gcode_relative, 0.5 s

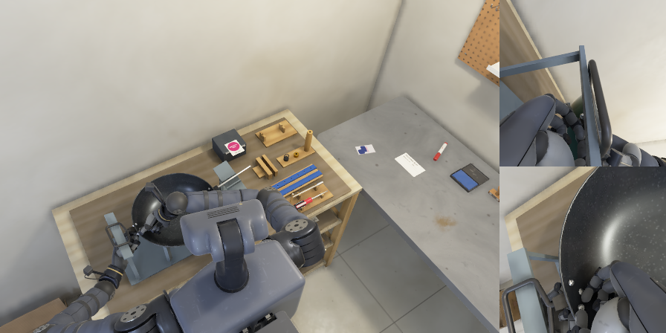R 511 116 179, -9 86 -50, 62 -35 -70, 4, tips 18 33 106, 18 61 108, 6 44 71, -10 40 63, -21 40 57. L 513 119 176, 2 -92 38, -96 8 25, 0, tips 18 -37 106, 19 -54 108, 7 -44 66, -10 -42 59, -22 -41 53. Base. Camera -295 183 1478, 52 -34 -78, -52 -85 2

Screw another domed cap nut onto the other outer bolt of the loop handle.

T1 G91 G1 X0.5 Y-2.1 Z0.7 A-0.5 B7.9 C-4.4 S4.9
T2 G91 G1 X0.3 Y-0.9 Z0.2 A0.0 B0.0 C0.0 S0.1
